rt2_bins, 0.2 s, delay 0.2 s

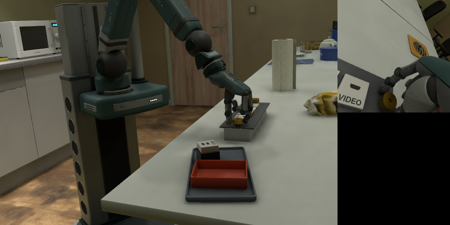R 583 103 58, 0 0 -100, 99 16 0, 7, tips -2 30 124, 31 60 126, 7 44 70. Base. Camera 1216 -565 318, -80 55 -24, 58 81 -8

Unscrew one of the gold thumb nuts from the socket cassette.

0 128 128 128 128 128 128 207 132 129 128 124 127 128 128 128 128 128 128 128
